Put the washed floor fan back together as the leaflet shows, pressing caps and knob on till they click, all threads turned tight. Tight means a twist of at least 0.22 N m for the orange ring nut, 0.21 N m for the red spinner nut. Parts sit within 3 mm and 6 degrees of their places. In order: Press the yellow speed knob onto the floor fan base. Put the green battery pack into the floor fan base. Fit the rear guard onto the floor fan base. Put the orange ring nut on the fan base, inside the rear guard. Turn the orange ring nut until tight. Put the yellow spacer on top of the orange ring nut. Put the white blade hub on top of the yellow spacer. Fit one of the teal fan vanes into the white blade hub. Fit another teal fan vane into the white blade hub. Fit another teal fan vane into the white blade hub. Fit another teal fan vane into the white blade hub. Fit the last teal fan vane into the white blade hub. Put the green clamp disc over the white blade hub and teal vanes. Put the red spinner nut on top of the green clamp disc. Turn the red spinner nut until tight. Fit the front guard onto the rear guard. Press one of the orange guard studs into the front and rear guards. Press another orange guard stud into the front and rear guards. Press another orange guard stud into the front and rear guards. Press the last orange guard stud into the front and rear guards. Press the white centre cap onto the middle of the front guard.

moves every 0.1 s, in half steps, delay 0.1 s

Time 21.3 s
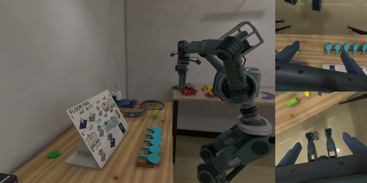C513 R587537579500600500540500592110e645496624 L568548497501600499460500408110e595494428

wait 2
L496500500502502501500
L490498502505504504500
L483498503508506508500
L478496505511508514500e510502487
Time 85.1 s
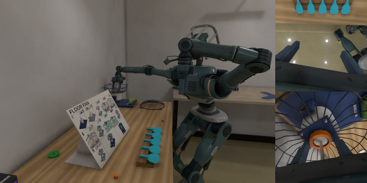C513 R445589647485594470588499452063e527540653 L554545446500600500539500592110e625506424

R501500503529500484500
R501500503535498480500
R502500501531498483500
R502500501525496489500
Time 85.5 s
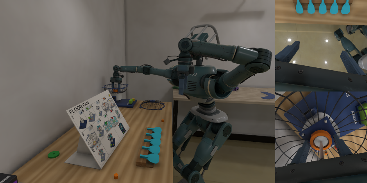C513 R445589648497600491588499453063e522538647 L554545446500600500539500592110e625506424

R501500503513462495500
R499502502505420498500
R500502500500400500500
R500502500500394500500
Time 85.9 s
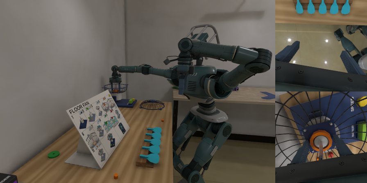C513 R445589648501600500600499499063e520538644 L554545446500600500539500592110e625506424

R500502500498394499500
R500502500498394499500
R500500500500394500500
R500500500500398500460
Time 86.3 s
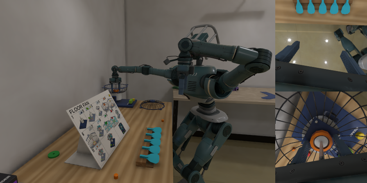C513 R445589648501600500578500563063e520538644 L554545446500600500539500592110e625506424

R500500500500434500460
R500502500500474500460
R498500499500496500460
R498500499500506500490
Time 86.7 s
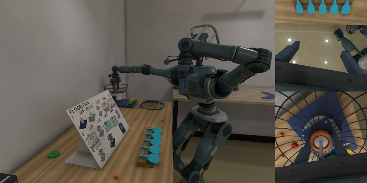C513 R445589648500600500547500588054e520538644 L554545446500600500539500592110e625506424

R498500499500544500490
R498500499500586500490e499494497
R500500500500610500500
R500500500500616500500
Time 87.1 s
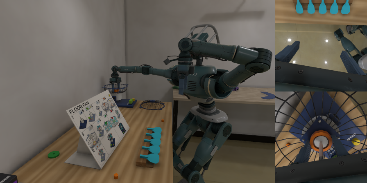C513 R445590648501600500579500561053e520538644 L554544446500600500539500592110e625506424

R500500500502614501500
R500500500502614501500
R500502500502614501500
R500502500502614501500
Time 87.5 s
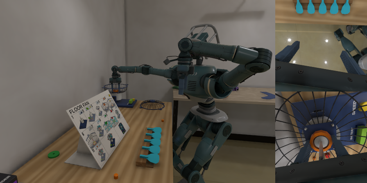C513 R445590648501600499598499480053e520538644 L554545446500600500539500592110e625506424

R500502500502614501500
R500502500502614501500e502492501
R500502500502614501500
R502502501503614499500
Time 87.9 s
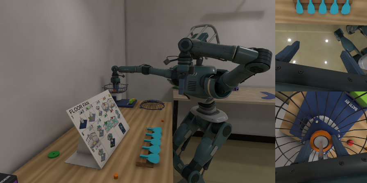C513 R445590648500600499550499413053e520537644 L554545446500600500539500592110e625506424

R503502499503614499500
R503502499503616499500
R503502499503616499500
R503502499503614499500
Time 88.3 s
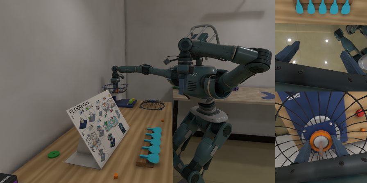C513 R445590648500600499468499405053e520537644 L554545446500600500539500592110e625506424

R501502498501614498500
R501502498501614498500
R501502498501614498500
R501502498501616498500
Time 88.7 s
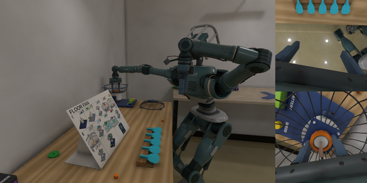C513 R445590648499600499407499462053e520538644 L554545446500600500539500592110e625506424

R501502498501614498500e498490495
R501502498501614498500
R501502498501614498500
R499502497500612500500
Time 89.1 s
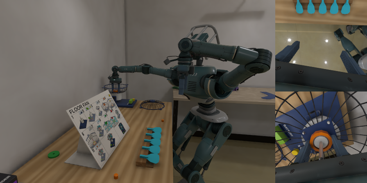C513 R445590648500600500410500544053e520536644 L554545446500600500539500592110e625506424

R499502497500586500500
R499502497498558499500
R499502497498540499500
R499502497500538500500
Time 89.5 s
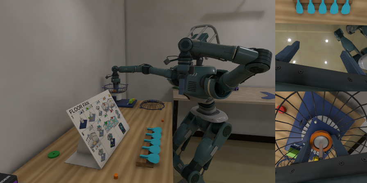C513 R445590648500600500449500586053e520536644 L554545446500600500539500592110e625506424

R499502497500538500500
R499502497498534499500
R499502497498522499500
hold
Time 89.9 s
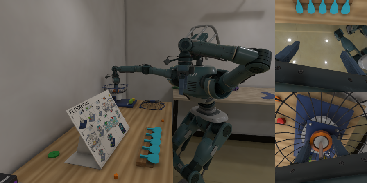C513 R445590648500600500473500596053e520536644 L554545446500600500539500592110e625506424

hold
R500500500500500500500
hold
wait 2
R498500499500500500510
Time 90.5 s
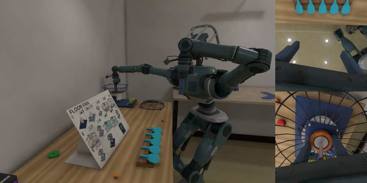C513 R445590648500600500475500597053e520536644 L554545446500600500539500592110e625506424

hold
hold
hold
R502500501500498500500
